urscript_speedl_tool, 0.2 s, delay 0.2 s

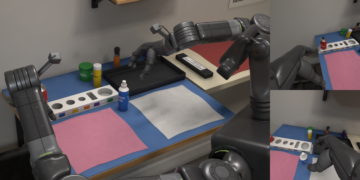R 49 726 1286, -46 87 -20, -40 0 92, 66, tips 15 6 124, 24 87 126, 6 87 125, -10 40 66, -22 39 59. L -225 689 986, 33 89 31, 69 -1 -72, 96, tips 15 12 123, 21 -106 124, 4 -106 125, -13 -107 122, -28 -104 102. Base. Camera 880, 3 53 85, 100 -5 0

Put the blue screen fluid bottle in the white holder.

speedl(in_tool([0.001, 0.002, 0.124, 0.00, 0.00, 0.00]), a=5) # right
rq_move(119) # right
set_thumb([0.000, 0.015, 0.000]) # right
set_index([0.000, 0.005, 0.000]) # right
set_middle([0.000, -0.016, 0.000]) # right
set_ring([0.000, 0.000, 0.000]) # right
set_little([0.000, 0.000, 0.000]) # right
speedl(in_tool([0.000, 0.000, 0.000, 0.00, 0.00, 0.00]), a=5) # left
rq_move(0) # left
set_thumb([0.000, 0.000, 0.000]) # left
set_index([0.000, 0.000, 0.000]) # left
set_middle([0.000, 0.000, 0.000]) # left
set_ring([0.000, 0.000, 0.000]) # left
set_little([0.000, 0.000, 0.000]) # left
set_base([0.000, 0.000, 0.00])
